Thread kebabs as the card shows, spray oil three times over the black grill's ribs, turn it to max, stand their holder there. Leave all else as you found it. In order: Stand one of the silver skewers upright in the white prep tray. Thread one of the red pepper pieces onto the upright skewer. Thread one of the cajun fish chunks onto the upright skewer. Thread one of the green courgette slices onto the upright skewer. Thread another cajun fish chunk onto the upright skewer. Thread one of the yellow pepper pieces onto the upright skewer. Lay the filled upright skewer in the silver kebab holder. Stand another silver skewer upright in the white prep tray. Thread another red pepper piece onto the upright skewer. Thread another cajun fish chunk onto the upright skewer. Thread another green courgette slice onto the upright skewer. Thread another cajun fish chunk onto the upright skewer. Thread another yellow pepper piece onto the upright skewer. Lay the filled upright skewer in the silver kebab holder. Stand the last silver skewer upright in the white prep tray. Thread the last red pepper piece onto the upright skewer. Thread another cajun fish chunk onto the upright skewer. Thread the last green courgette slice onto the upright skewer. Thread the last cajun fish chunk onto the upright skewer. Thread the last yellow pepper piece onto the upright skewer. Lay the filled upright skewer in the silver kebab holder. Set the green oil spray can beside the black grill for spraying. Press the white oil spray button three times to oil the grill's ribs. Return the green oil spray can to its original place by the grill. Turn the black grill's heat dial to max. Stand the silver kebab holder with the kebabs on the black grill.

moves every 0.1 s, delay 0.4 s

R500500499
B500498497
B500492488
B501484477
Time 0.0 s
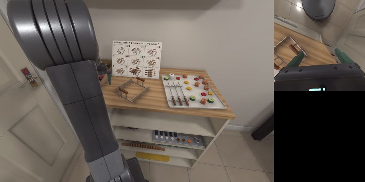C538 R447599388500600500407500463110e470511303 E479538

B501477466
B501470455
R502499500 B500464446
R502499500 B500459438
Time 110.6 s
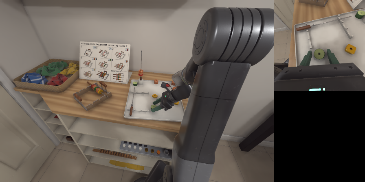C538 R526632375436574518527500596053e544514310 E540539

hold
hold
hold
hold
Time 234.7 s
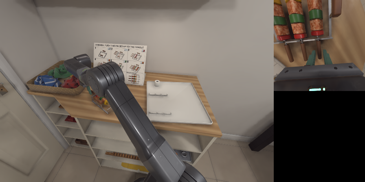C538 R420631408502600498436500423025e473554336 E537539

E344473
E340472
E343473
E355475
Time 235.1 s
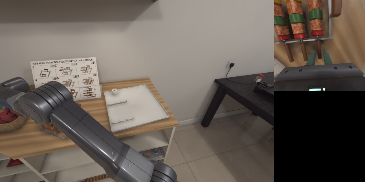C534 R350633354502600499476500403025e429556312 E512534

E374479
E399483
E430488
hold
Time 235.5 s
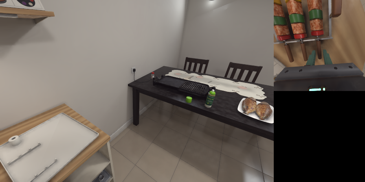C527 R305636227502600501544500410025e392559245 E471527

hold
hold
hold
hold
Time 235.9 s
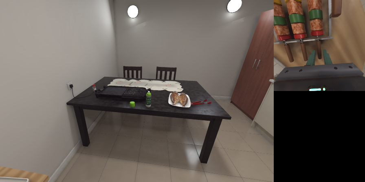C522 R323637144502600502577500436025e395560197 E447523

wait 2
R500488501
R500478501500500500540
R501474501500500500540
R501476503500502500540
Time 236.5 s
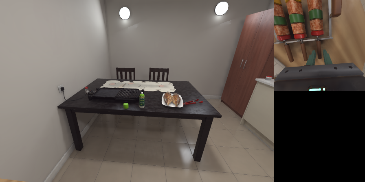C522 R326638138502600502579500439025e396560194 E445523

R501476515500509500540
R502478531500518500539
R503484544500526500500
R503492550500531501500
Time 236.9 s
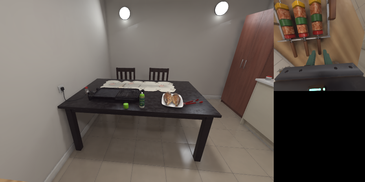C522 R326629138502600502579500439034e397559195 E445523

R502496552500533500500
R502496553500533500500
R503496553501533500500
R503496552501533500500
